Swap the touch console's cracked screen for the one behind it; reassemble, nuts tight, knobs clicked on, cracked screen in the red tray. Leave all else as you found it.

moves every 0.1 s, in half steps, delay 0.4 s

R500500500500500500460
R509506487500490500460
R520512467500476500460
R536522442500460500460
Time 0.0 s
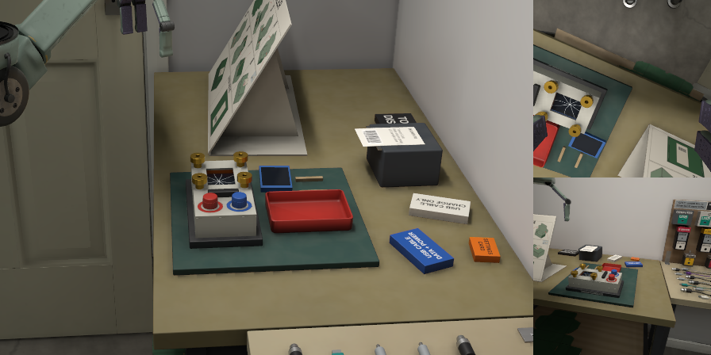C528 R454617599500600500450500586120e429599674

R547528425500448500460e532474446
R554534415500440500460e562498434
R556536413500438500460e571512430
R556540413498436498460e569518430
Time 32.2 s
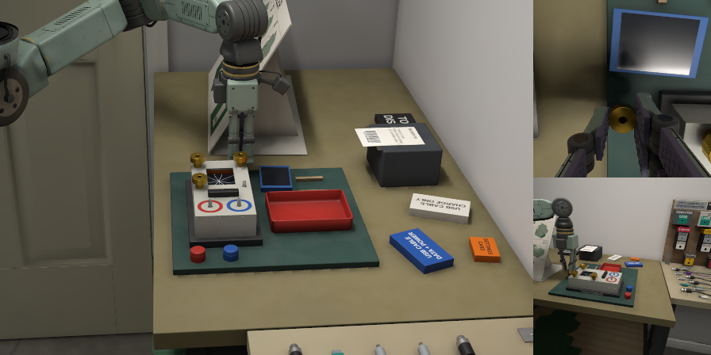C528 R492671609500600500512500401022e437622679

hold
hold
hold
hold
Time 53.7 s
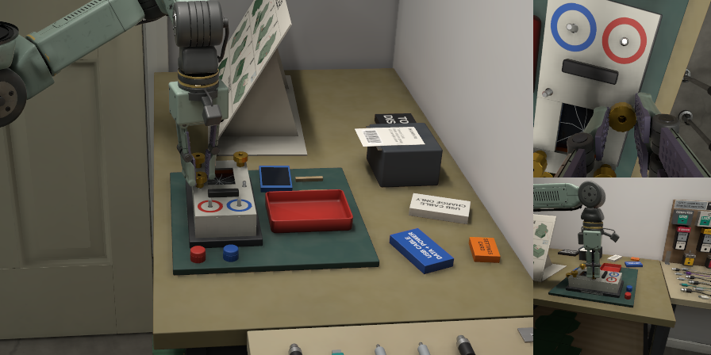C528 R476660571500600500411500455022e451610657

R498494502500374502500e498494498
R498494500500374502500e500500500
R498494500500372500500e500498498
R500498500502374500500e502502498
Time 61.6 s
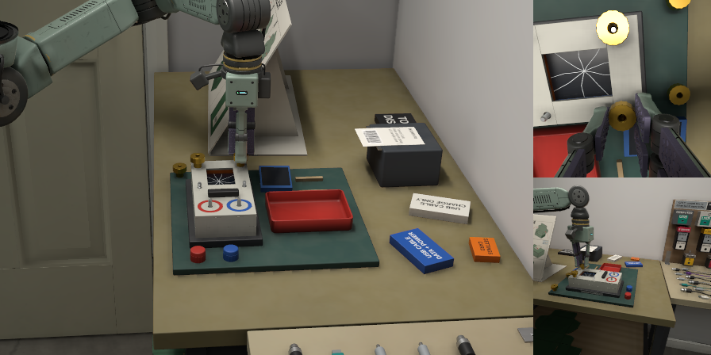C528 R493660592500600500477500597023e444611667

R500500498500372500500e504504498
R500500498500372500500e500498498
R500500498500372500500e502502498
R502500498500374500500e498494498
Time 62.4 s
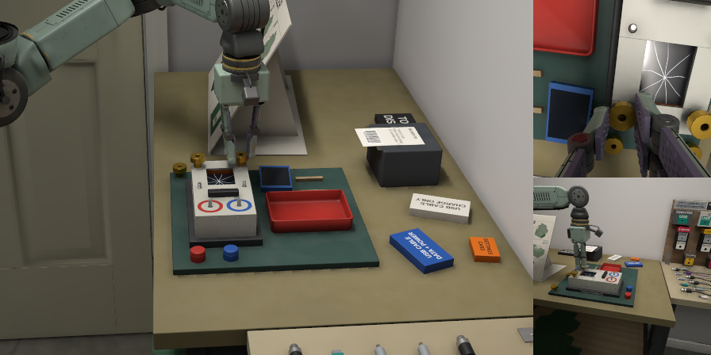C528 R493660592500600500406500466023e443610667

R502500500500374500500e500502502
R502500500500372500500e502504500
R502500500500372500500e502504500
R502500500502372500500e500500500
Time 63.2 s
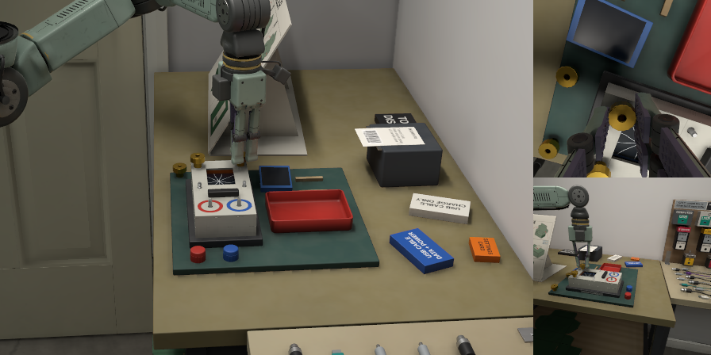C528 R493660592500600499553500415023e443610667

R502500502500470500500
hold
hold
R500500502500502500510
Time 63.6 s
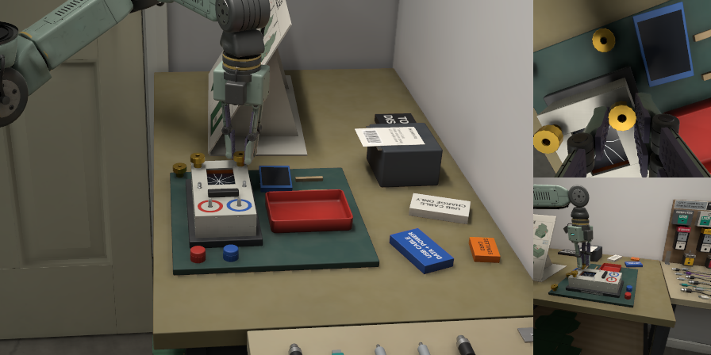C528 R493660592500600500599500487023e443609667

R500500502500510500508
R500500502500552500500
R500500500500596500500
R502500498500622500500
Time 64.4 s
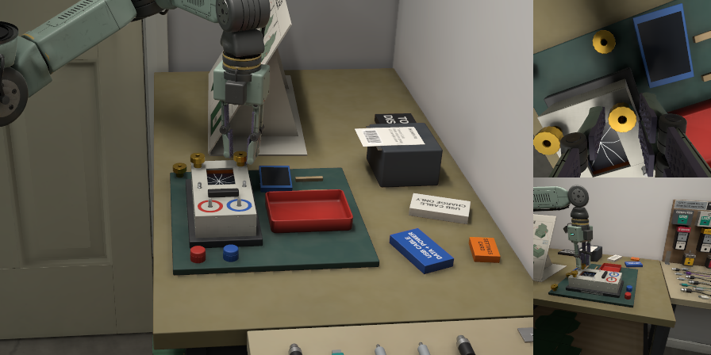C528 R493660592500600500594500467031e445613667

R500500500500624500500e498496500
R500502500500626500500
R500500500500628500500e496492502
R500500498498628500500e500500500
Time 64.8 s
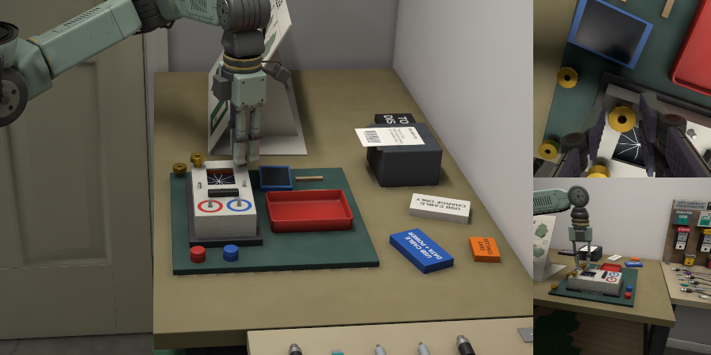C528 R493660592500600500533500406031e447619667

R500498500500628500500e496492502
R500500500500628500500e500500500
R500500500500626500500e500500500
R500500500500626500500e498500502
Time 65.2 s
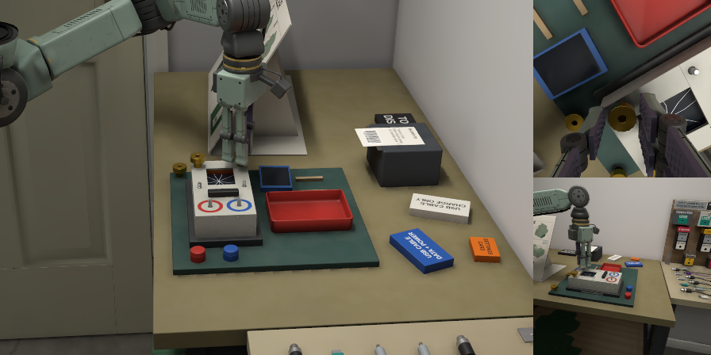C528 R493660592500600500448500415031e447619667

R500500500500626500500
R500500500500628500500e498494500
R500502500500626500500
R500500500500626500500e496492502
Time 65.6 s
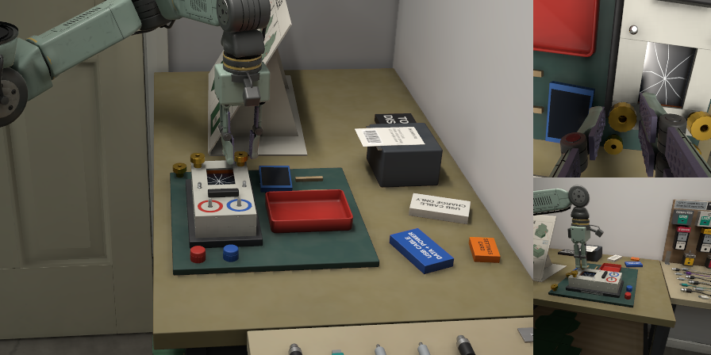C528 R493660592500600500401500487031e447619667

R500500500500626502500e500500500
R500498500500626500500e500496498
R500500500500620500469e498498502
R500500500500578500500
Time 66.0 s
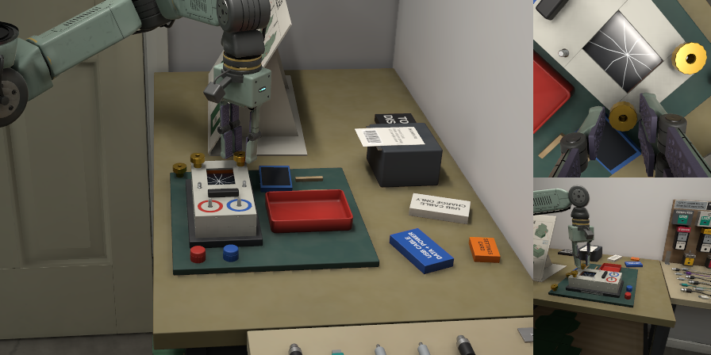C528 R493660592500600500436500577031e447619667

R500500500500522500500
R500500500500454500500
R500500500500404500500
R500500500500378500500
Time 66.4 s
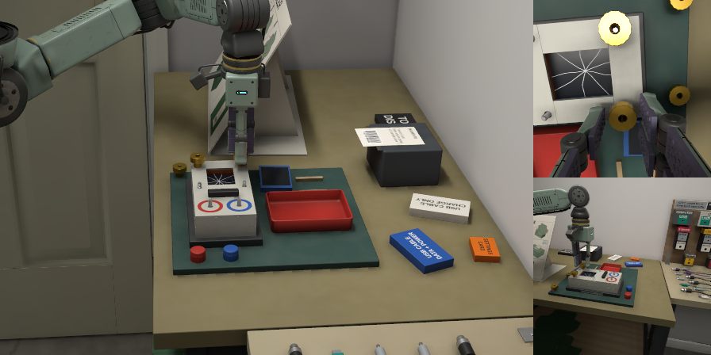C528 R493660592500600500515500599028e447618667

R500500500500372500500e480452497
R500500500500372500500e488472497
R500500500500374500500e494486498
R500500500500374500500e500502500
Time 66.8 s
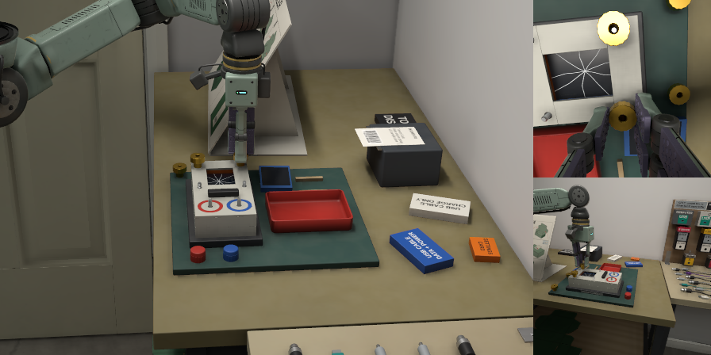C528 R493660592500600500488500599023e446616667

R500500500500372500500e500498500
R500500498500372500500e504508500
R500500498500372500500e500498500
R500500498500372500500e502506500
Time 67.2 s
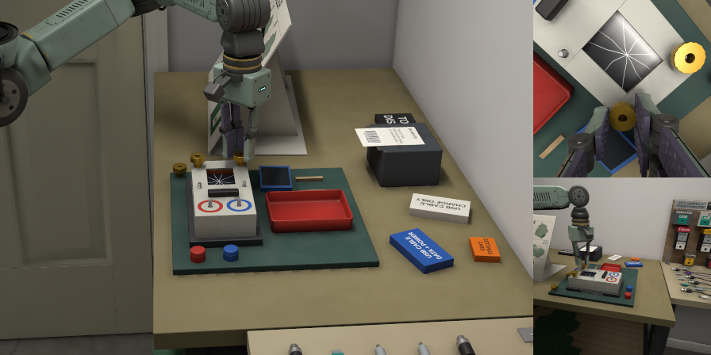C528 R493660592500600500415500553022e443610667

R500500498500374500500e498494500
R500500498500374500500e502504500
R500500498500372500500e498494500
R500500498500374500500e502504500
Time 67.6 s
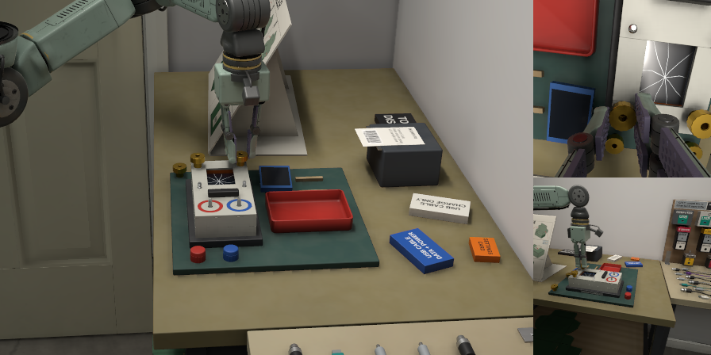C528 R493660592500600500406500467022e443610667

R500500498500372500500e498494498
R502500498500374500500e502504500
R502500498500376500500e500502500
R502500498500374500500e504506498
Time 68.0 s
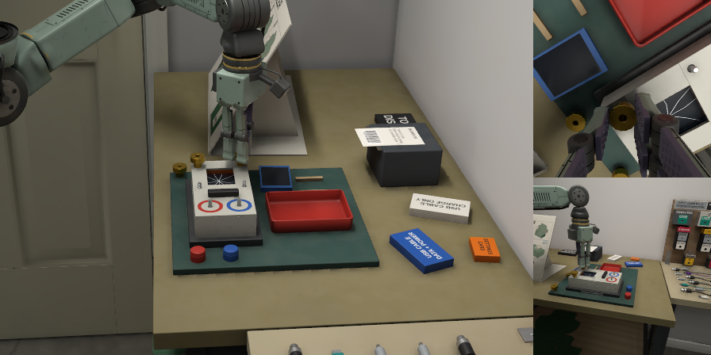C528 R493660592500600500466500406022e443610667

R502500498500374500500e500498498
R502500498500370500500e502502500
R502500500500380500500
R502500500500424500500
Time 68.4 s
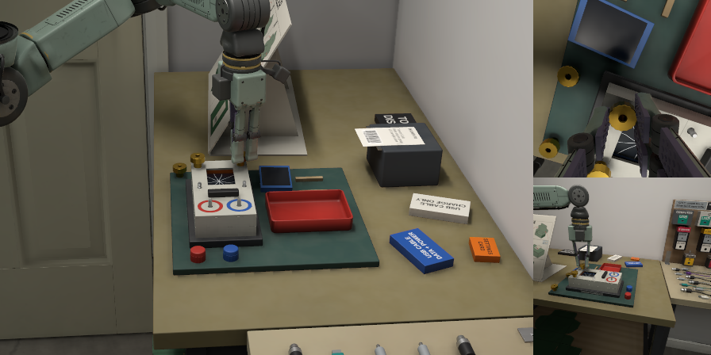C528 R493660592500600500553500415022e443610667

R502500500502468500500
hold
hold
R502500500500502500510
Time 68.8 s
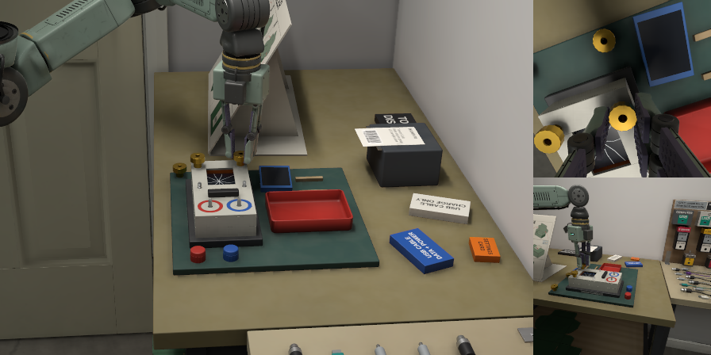C528 R493660592500600500600500494022e442608667

R502500500500510500509
R502500500500552500500e512526503
R500500500500596500500
R500502500500620500500
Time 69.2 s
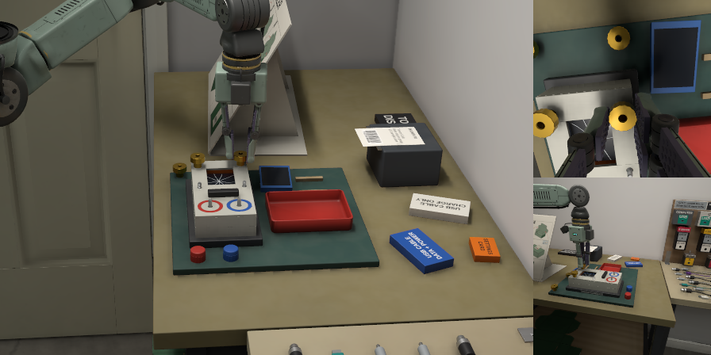C528 R493660592500600500600500500022e442607666

R500500500500628500500
R500500500500628500500
R500500500500626500500e506516500
R500502500500624500500
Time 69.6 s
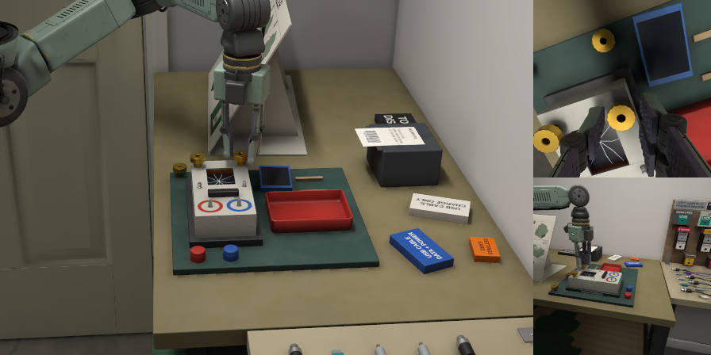C528 R493660592500600500595500468031e444612667

R500500500500626500500e500500500
R500500500500628500500e500498500
R500498500500628500500e500498500
R498500500500626500500e498498502
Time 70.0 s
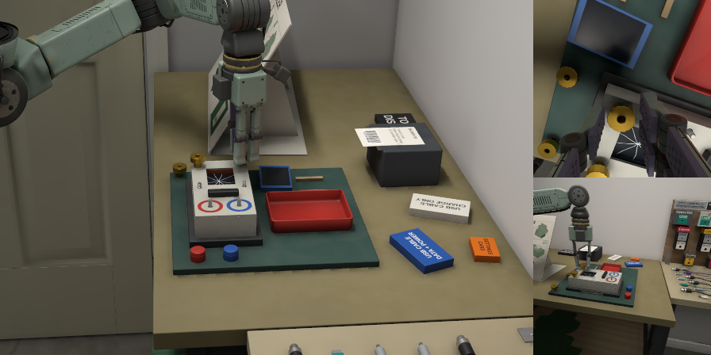C528 R493660592500600500523500403031e447619667

R500502500500626500500
R500500500500626500500e498496500
R500500500500626500500
R500498500500626500500e496492502
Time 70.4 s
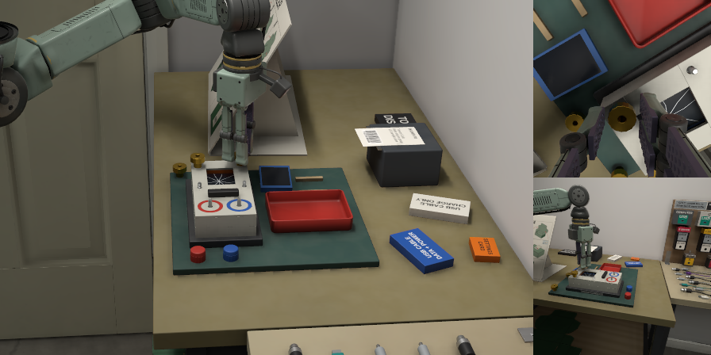C528 R493660592500600500447500415031e447619667

R500500500500626500500e500498500
R500500500500628500500e498496500
R500502500500626502500e500500500
R500500500500626502500e502504500
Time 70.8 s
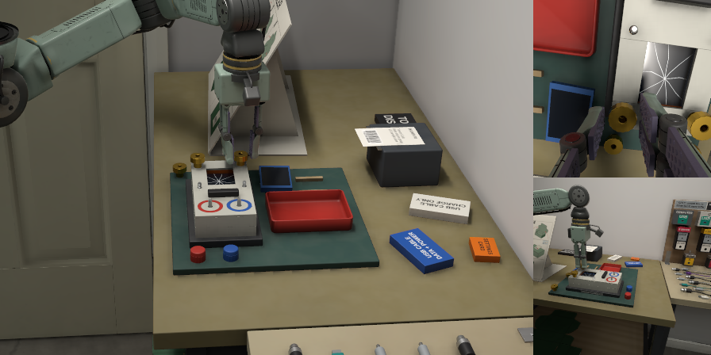C528 R493660592500600500401500487031e447619667

R500498500500628500500e498494500
R500500500498626500500
R500500500500618500469e496494502
R500502500500578500500e494484500
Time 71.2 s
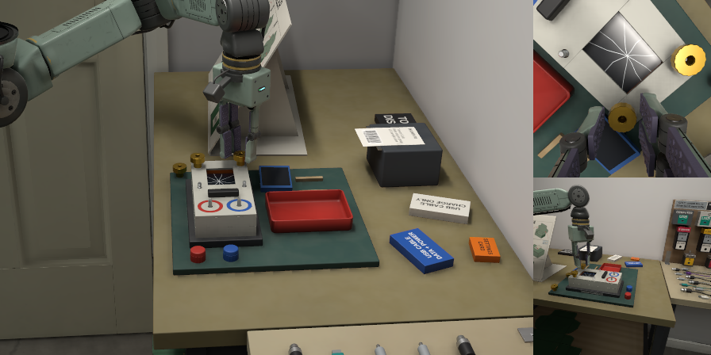C528 R493660592500600500427500569031e447619667

R500500500500520500500
R500500500500454500500
R500500500500404500500
R500500500500378500500
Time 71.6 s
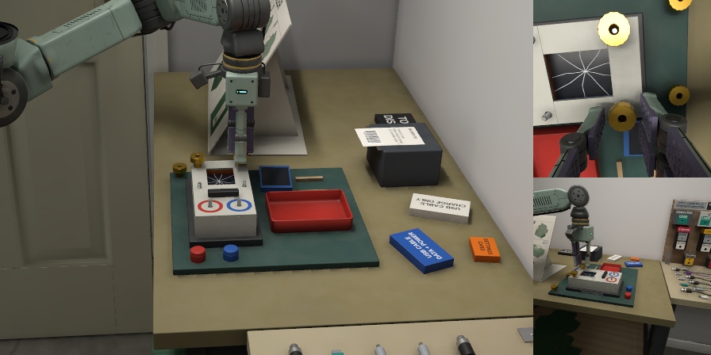C528 R493660592500600500515500599029e447617667

R500500500500372500500
R500500500500374500500e492484499
R500500500500372500500e502504500
R498500500500374500500e502504500
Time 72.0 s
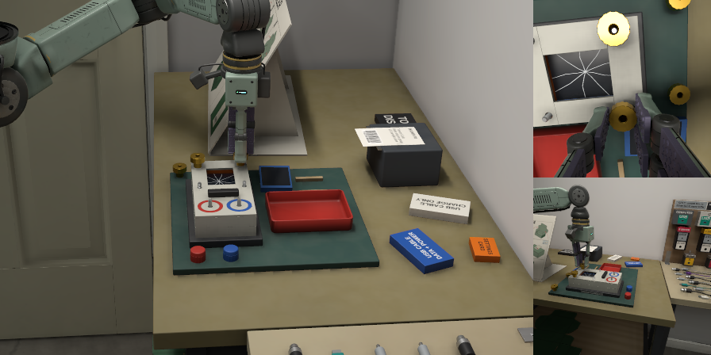C528 R493660592500600500476500597023e444612667

R498500500500372502500e502502500
R498500500500374502500e500498500
R498500500500376502500e502502498
R498500500500374502500e500498498
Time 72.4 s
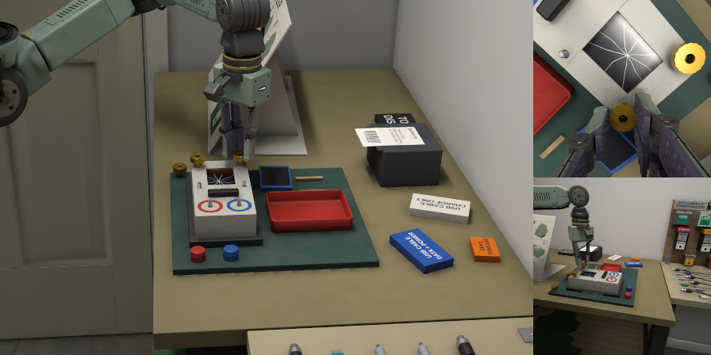C528 R493660592500600500415500552022e443610667

R498500498500374502500e502502498
R498500498500374500500e500498498
R498500498500374500500e504508500
R500500498500372500500e500498500
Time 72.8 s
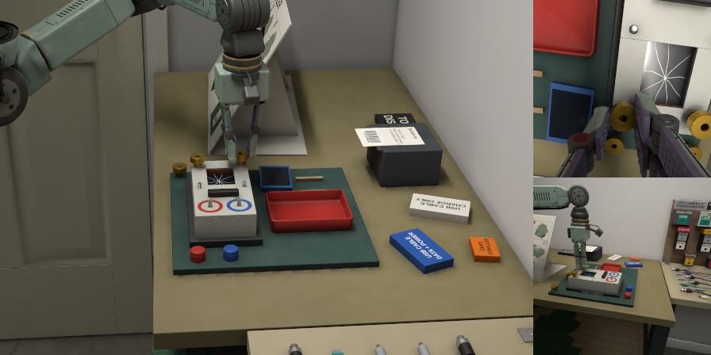C528 R493660592500600500410500456022e443610667

R500500498500374500500e502504500
R500500498500374500500e498496498
R500500498500372500500e502504500
R500500498500374500500e498494498
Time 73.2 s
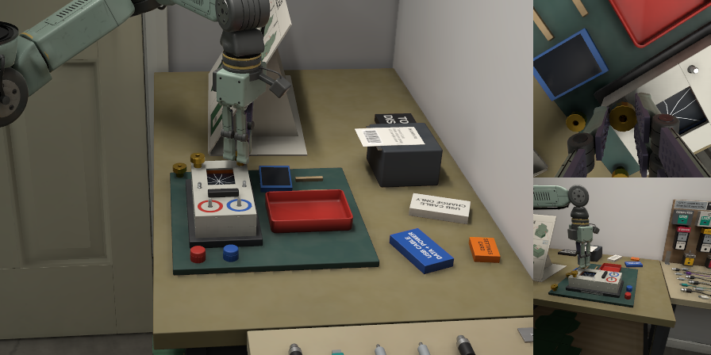C528 R493660592500600500478500402022e443610667

R500500498500374500500e502502500
R502500498500372500500e498494498
R502500498500384500500
R502500498500424500500
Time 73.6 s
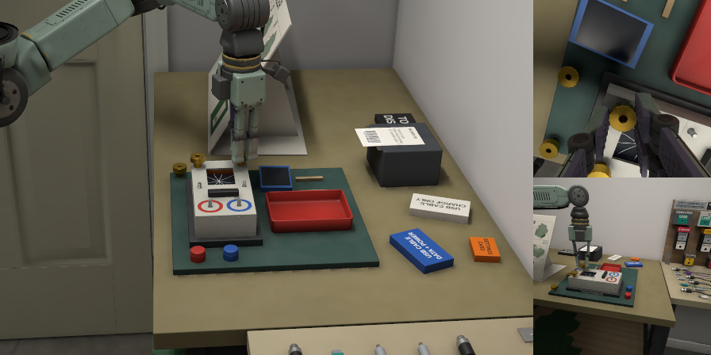C528 R493660592500600500562500422022e443610667

hold
R502500500500494500500
hold
hold
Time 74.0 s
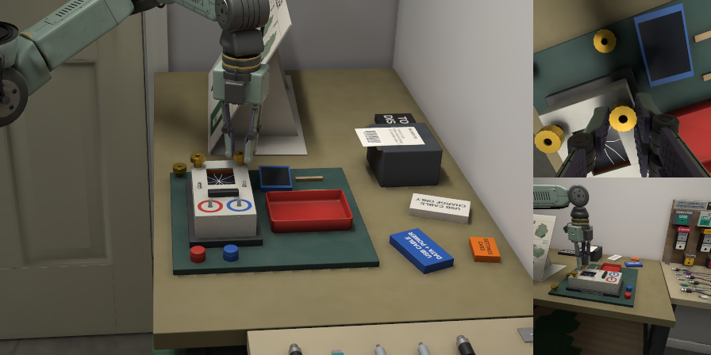C528 R492660592500600500600500494022e442607666

R502500498500502500510
R502500498500512500509
R502500500500552500500
R500500500500596500500e518540507
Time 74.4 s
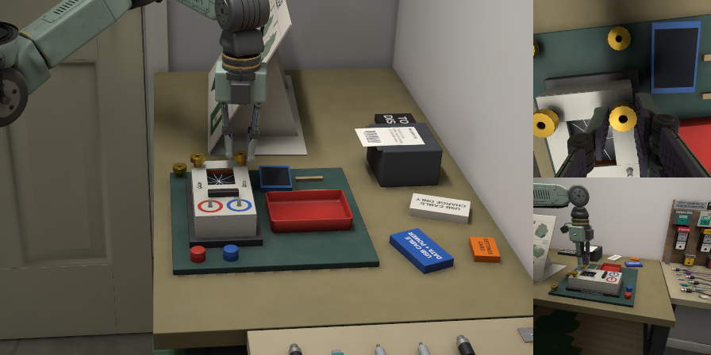C528 R492660592500600500600500501022e442606666

R500500500500620500500
R500500500500626500500
R500500500500628500500
R500500500500628500500
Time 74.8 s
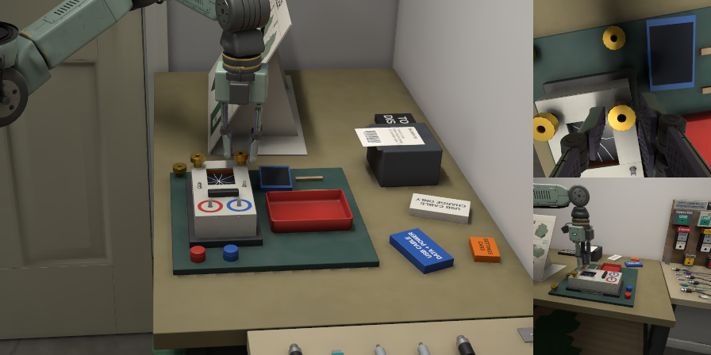C528 R493660592500600500599500487032e442608666

R500500500500626500500e504510500
R500502500500626500500
R500500500500626500500e496494502
R500500500500626500500
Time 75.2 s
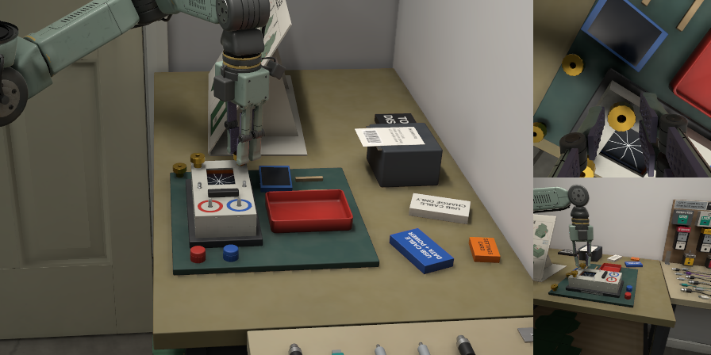C528 R493660592500600500554500416031e446616667

R500498502500628500500e496492500
R500500500500628500500e500500500
R500500500500624500500e498498502
R500502500500626500500e500502502
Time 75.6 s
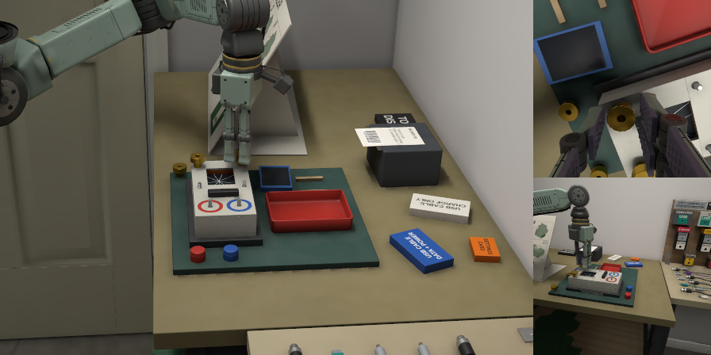C528 R493660592500600500468500405031e447619667

R500500500500624500500e502506500
R500500500500628500500e498496500
R500500500500628500500
R500500500500628500500e498496502
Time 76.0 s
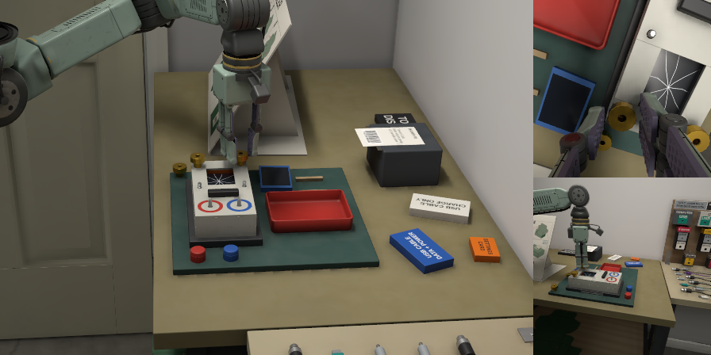C528 R493660592500600500406500466031e447618667

R500500500500628502500e500498500
R500500500500626500500e498492500
R500500500500626500500e500502500
R500500500500620500469
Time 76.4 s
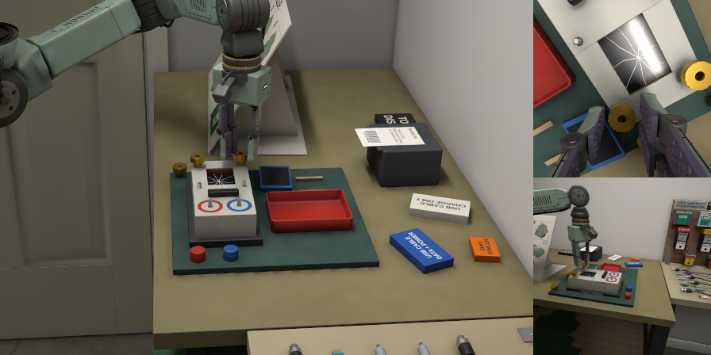C528 R493660592500600500414500551031e447619667

R500500500500576500500
R500500500500520500500
R500500500500454500500
R500500500500404500500
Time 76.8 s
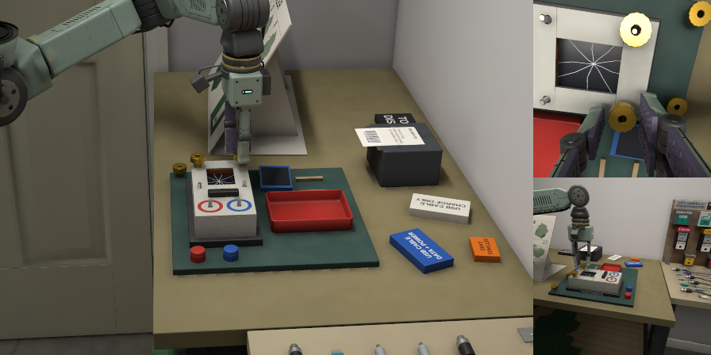C528 R493660592500600500487500599031e447618667

R500500500500380500500
R500498500500372500500e480452499
R500498500500374500500
R498498500500372500500e488470497
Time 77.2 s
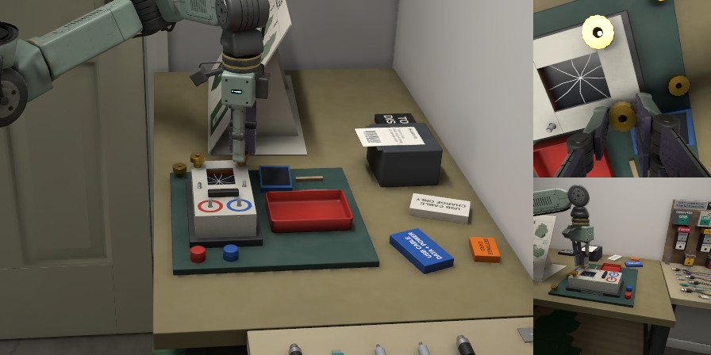C528 R493660592500600500507500600023e447620667

R498498500500374500500e494486498
R498498500500374502500e502506500
R498498500500374502500e500500500
R498498500500372500500e502506502
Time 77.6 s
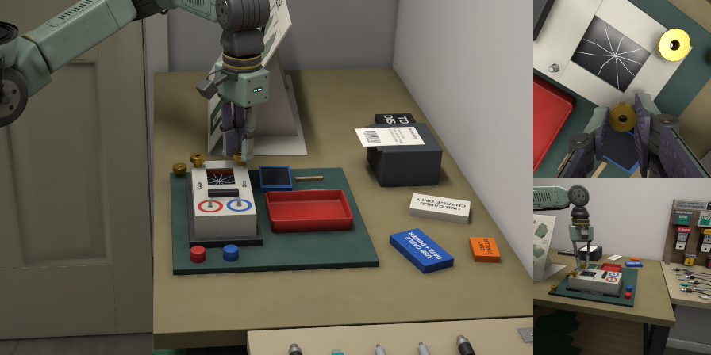C528 R493660592500600500428500570022e444611667

R498496500500374500500e498494500
R498496500500376500500e502504500
R498496500500374500500e500498498
R498496498500374500500e502506500
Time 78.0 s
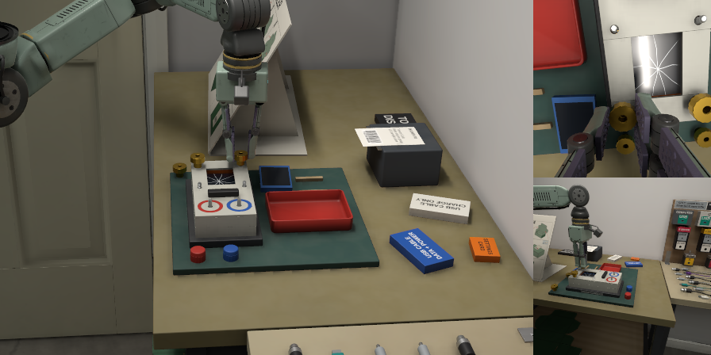C528 R493660592500600500401500488022e443610667

R498496498500372500500e498496500
R498496498500374500500e502502500
R500496498500372500500e498492498
R500494498500372500500e500500500
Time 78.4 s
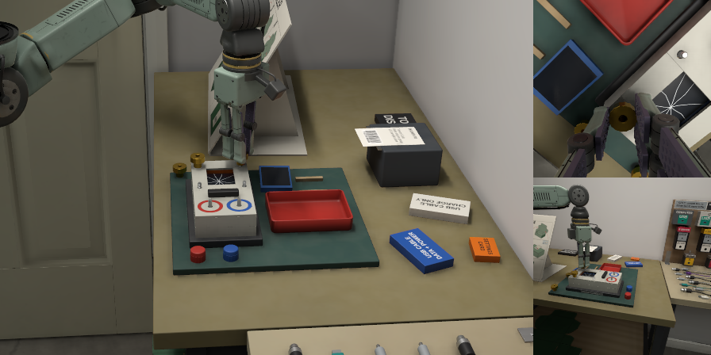C528 R493659592500600500447500415022e443610667

R500494498500374500500e498494498
R500494498500374500500e500500500
R500498500500372500500e494488500
R500500500500382500500e500500500
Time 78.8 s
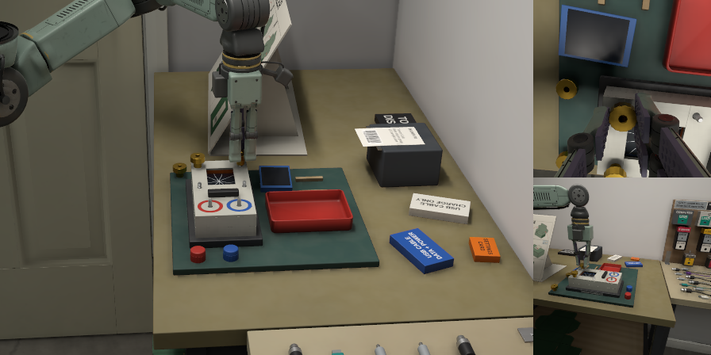C528 R493659592500600500533500406022e443610667

R500500500500420500500e504508500
hold
hold
hold
